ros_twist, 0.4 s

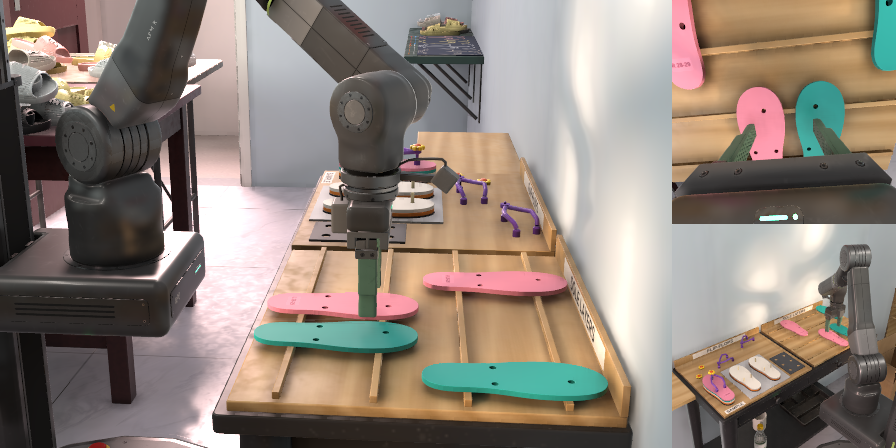R 474 -298 56, 0 1 -100, 0 -100 -1, 82. Base. Camera 531 -1320 459, -9 95 -30, 100 9 -1

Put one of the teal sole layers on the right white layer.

twist: {linear: {x: -0.003, y: -0.127, z: -0.017}, angular: {x: 0.01, y: 0.00, z: 0.00}}
gripper: {position: 0.082}
cmd_vel: {linear: {x: 0.000, y: 0.000}, angular: {z: 0.000}}
